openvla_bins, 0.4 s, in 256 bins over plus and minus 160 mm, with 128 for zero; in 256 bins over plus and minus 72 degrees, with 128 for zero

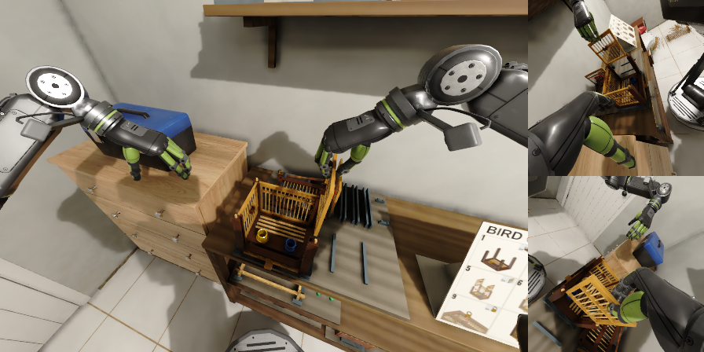R 153 -8 388, 3 64 77, -99 -10 12, 4, tips 15 37 124, 21 57 125, 4 54 125, -13 51 122, -28 53 109. L -256 -2 439, 0 75 67, -100 5 -7, 96, tips 15 12 123, 21 -106 124, 4 -106 125, -13 -107 122, -28 -104 102. Base. Camera 1426, 0 -74 -67

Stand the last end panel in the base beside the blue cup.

128 134 133 128 128 128 0 128 128 128 128 128 128 128 128 128 128 128 128 128 128 128 128 128 128 128 128 128 255 128 128 128 128 128 128 128 128 128 128 128 128 128 128 128 128 128 128
